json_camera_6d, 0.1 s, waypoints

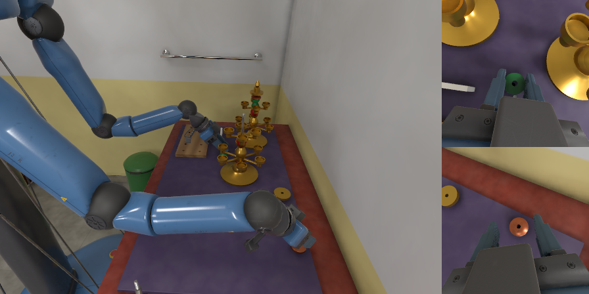R 201 219 618, 55 44 71, 55 46 -70, 58. L 15 2 1021, 65 65 39, -5 54 -84, 33. Base. Camera 596, 2 -84 -54
{"right": {"position": [0.201, 0.219, 0.618], "rotation": [0.633, -0.774, -0.013, 0.547, 0.459, -0.700], "gripper": 0.058}, "left": {"position": [0.015, 0.002, 1.021], "rotation": [0.757, -0.529, -0.382, -0.046, 0.541, -0.840], "gripper": 0.033}, "base": [0.000, 0.000, 0.000]}

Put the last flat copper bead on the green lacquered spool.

{"right": {"position": [0.202, 0.219, 0.619], "rotation": [0.629, -0.777, -0.008, 0.554, 0.456, -0.696], "gripper": 0.058}, "left": {"position": [0.017, -0.024, 1.001], "rotation": [0.755, -0.532, -0.383, -0.052, 0.534, -0.844], "gripper": 0.000}, "base": [0.000, 0.000, 0.000]}
